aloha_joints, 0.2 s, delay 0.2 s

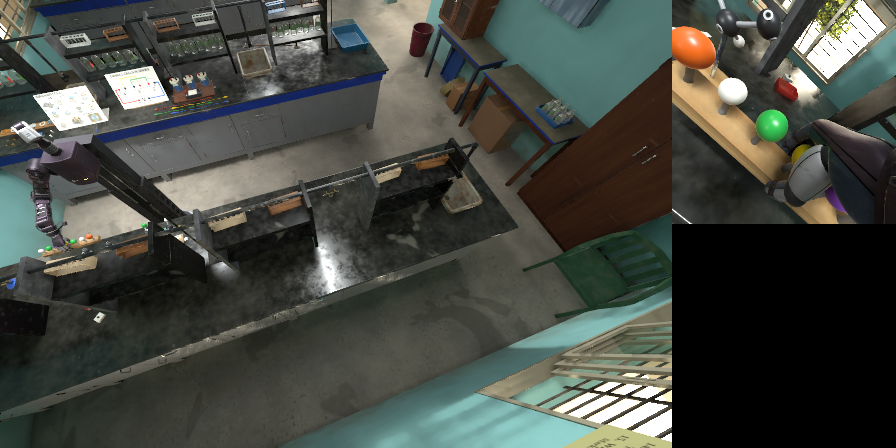R joints -3 42 -11 118 29 -66 20, 420 -237 119, 0 1 -100, 99 14 0, 34, tips 13 17 104, 17 63 105, 3 63 105, -11 63 102, -23 58 91. Torso joints 873. Base. Camera 1461 1370 1736, -44 11 -89, 23 97 0
[-0.053, 0.725, -0.196, 2.064, 0.501, -1.154, 0.355, 0.42, 0.013, 0.017, 0.104, 0.017, 0.063, 0.105, 0.003, 0.063, 0.105, -0.011, 0.063, 0.102, -0.023, 0.058, 0.091, 0.873, 0.000, 0.000, 0.000]

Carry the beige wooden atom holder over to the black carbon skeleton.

[-0.059, 0.721, -0.198, 1.843, 0.524, -0.967, 0.266, 0.23, 0.014, 0.053, 0.090, 0.017, 0.042, 0.099, 0.004, 0.052, 0.101, -0.011, 0.058, 0.101, -0.023, 0.058, 0.091, 0.873, 0.000, 0.000, 0.000]
